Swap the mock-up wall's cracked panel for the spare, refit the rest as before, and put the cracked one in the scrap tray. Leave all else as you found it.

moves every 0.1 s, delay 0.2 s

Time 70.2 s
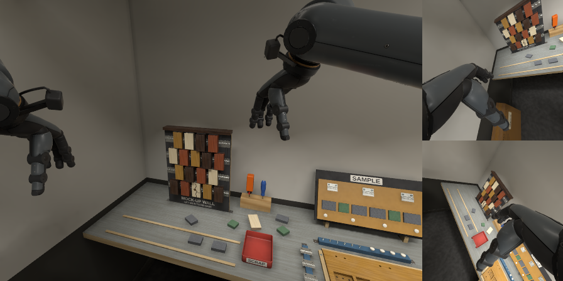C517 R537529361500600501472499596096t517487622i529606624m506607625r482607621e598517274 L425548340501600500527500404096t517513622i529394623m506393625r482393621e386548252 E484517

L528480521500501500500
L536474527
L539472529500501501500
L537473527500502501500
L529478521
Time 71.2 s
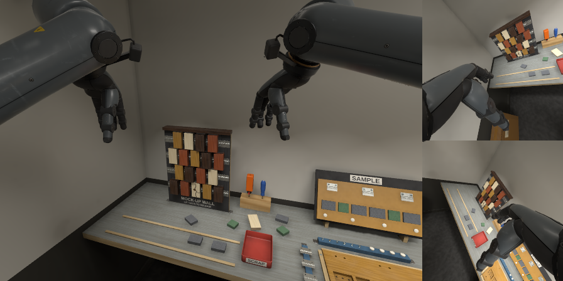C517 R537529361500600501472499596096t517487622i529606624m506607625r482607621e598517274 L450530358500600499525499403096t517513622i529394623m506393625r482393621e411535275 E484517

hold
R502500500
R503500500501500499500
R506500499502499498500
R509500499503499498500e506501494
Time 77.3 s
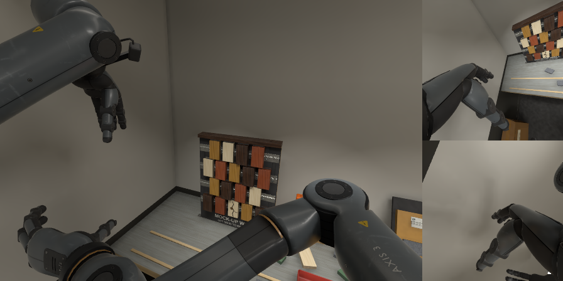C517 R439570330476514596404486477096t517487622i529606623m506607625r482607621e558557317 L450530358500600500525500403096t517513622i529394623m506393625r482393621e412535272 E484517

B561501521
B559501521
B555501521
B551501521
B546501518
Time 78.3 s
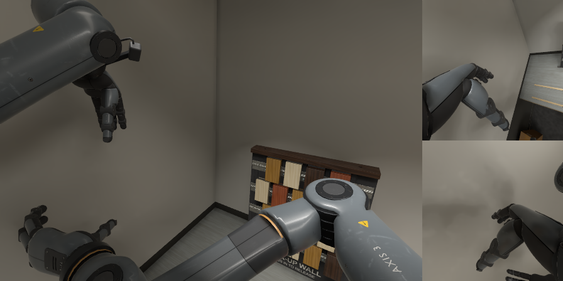C517 R439571330476514596404486477096t517487622i529606623m506607625r482607621e558557319 L450530358500600499525499403096t517513622i529394623m506393625r482393621e412535273 E484517

L502498496501500500500 B505500501
B503500496
B507500486
B512500473
R501501504499501500500 L501502506 B517500461
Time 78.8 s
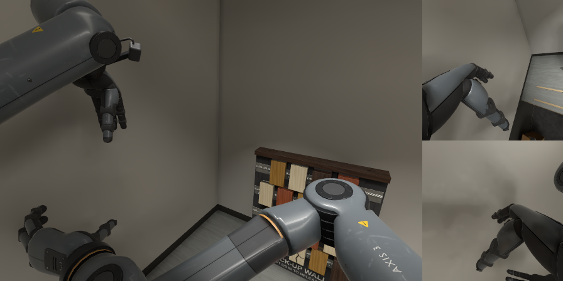C517 R439570330476513596404486477096t517487622i529606623m506607625r482607621e556557322 L450530358500600500524500403096t517513622i529394623m506393625r482393621e410535275 E484517

R502502506 B521499451
L503502505 B525499443
R503500502 B529499437
B532498431
L501499499 B534498424
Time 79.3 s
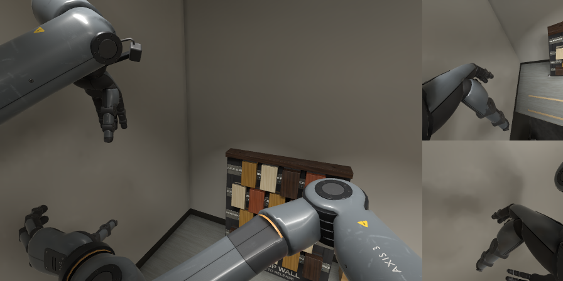C517 R439570330477514596403486478096t517487622i529606623m506607625r482607621e555557321 L450530358500600500524500403096t517513622i529394623m506393625r482393621e410535271 E484517

B535497421
B536497420
L503500501500501500500 B537497418
B536497421
B535497424
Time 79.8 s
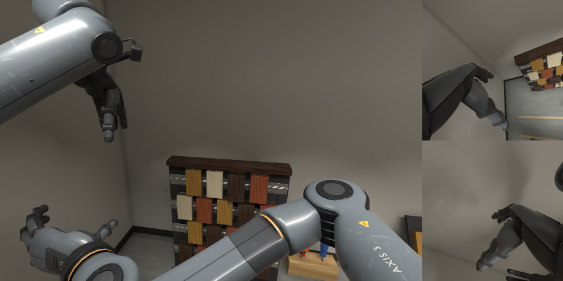C517 R439570330477514596403486478096t517487622i529606623m506607625r482607621e554557321 L450530358500600500524500403096t517513622i529394623m506393625r482393621e410535270 E484517

B534497427
L500499498 B531497433
B528498440
L500499498 B525498449
R500499497 B521498457
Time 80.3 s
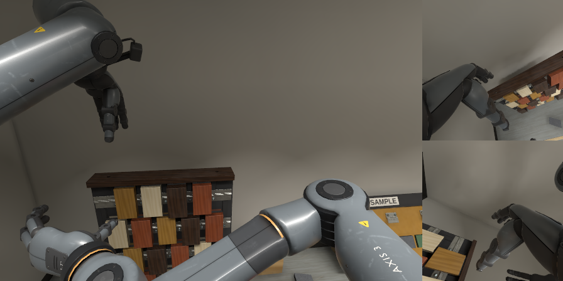C517 R439570330476514596403486478096t517487622i529606623m506607625r482607621e555557321 L450530358500600500524500403096t517513622i529394623m506393625r482393621e410535271 E484517

B517499465
R499499497 L499499497 B512499475
L498499497500499500500 B508499485
R498499497 L497499497 B503499493
hold
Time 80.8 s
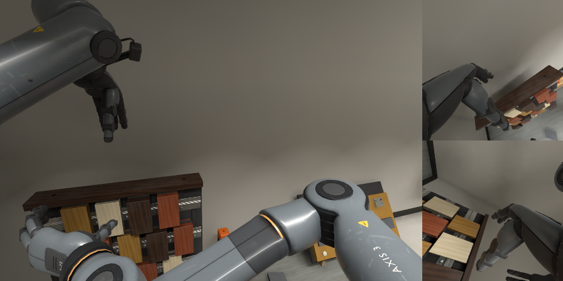C517 R439570330476514596403486478096t517487622i529606623m506607625r482607621e556557321 L450530358500600500524500403096t517513622i529394623m506393625r482393621e410535273 E484517

hold
hold
hold
hold
hold
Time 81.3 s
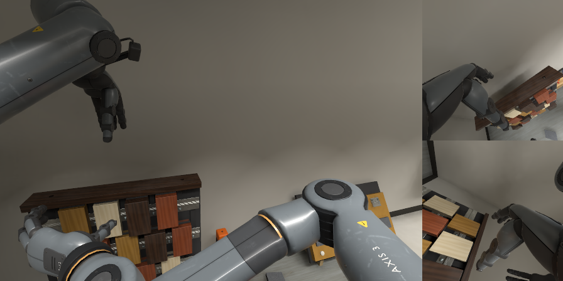C517 R439570330476514596403486478096t517487622i529606623m506607625r482607621e556557322 L450530358500600500524500403096t517513622i529394623m506393625r482393621e411535275 E484517

hold
hold
B500500500 E502503
E515521
E534550
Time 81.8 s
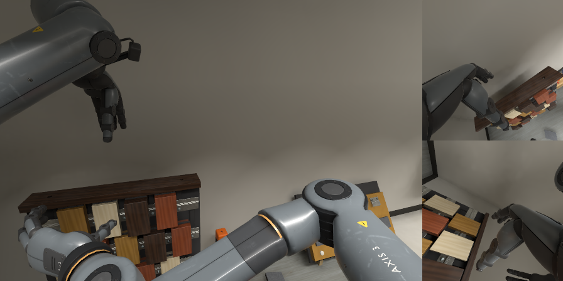C517 R439570330476514596403486478096t517487622i529606623m506607625r482607621e556557321 L450530358500600500524500403096t517513622i529394623m506393625r482393621e411535275 E484517

E552575
E557584
E547569
hold
hold
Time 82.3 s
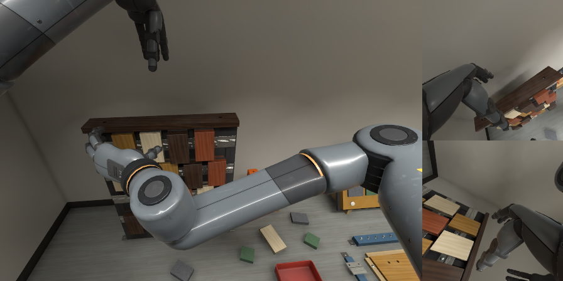C534 R462562341497514599401486499096t517487622i529606623m506607625r482607621e575549308 L479522367500600500504500400096t517513622i529394623m506393625r482393621e423527294 E496534

hold
hold
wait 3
R500501500 L500501500
R500507500e500507500 L500507500e500507500
R500516500e500516500 L500515500e500516500
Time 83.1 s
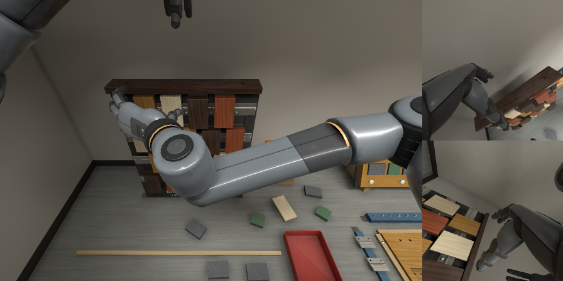C540 R470560345504514599401486506096t517487622i529606623m506607625r482607621e581547304 L489520369500600500497500400096t517513622i529394623m506393625r482393621e428525300 E500540

R500523500e500522500 L500523500e499522500
R500526500e500525500 L500527500e498524500
R500526500e500525500 L500526500e498524500
R500522500e500522500 L500521500e500522500
R500519499e500520500 L500519499e501520500
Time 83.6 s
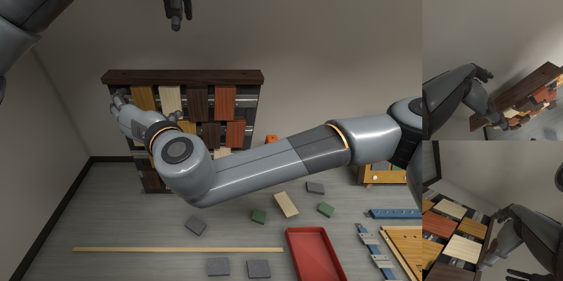C540 R470561344504514599401486506096t517487622i529606623m506607625r482607621e581548304 L489521369500600500497500400096t517513622i529394623m506393625r482393621e427526300 E500540

R500518499e500520500 L500519499e501520500
R500515500e500518500 L500516500e503518500
R500508500 L500508500e503511500
hold
hold
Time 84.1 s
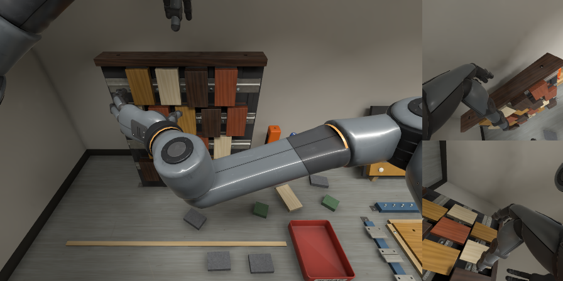C540 R470561345504514599401486506096t517487622i529606623m506607625r482607621e581547304 L489520369500600500497500400096t517513622i529394623m506393625r482393621e428525300 E500540

hold
R500501500
hold
Rm500497500
Rm500480498r501487502
